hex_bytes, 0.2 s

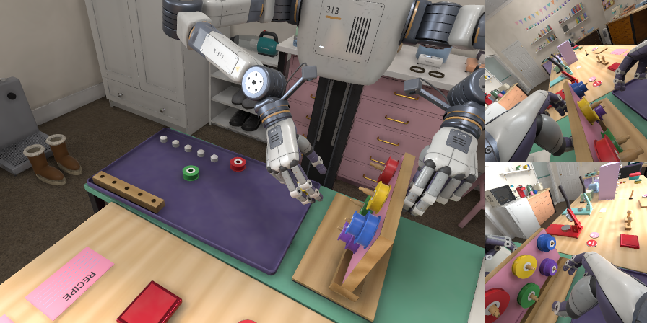R 168 399 470, 71 69 -16, -35 14 -93, 62, tips 15 8 125, 24 85 126, 6 86 126, -10 40 66, -21 39 60. L 317 373 401, -26 95 -18, 45 29 85, 46, tips 15 -16 124, 23 -77 125, 7 -77 125, -10 -40 66, -21 -39 59. Base. Camera 535, 3 60 80, 100 -6 0

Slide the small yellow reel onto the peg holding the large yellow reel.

79074481081C67D7135B1800800800800800800800800800800800800800800800800800800800800800852800800800800800800800800800800800800800800800800800800
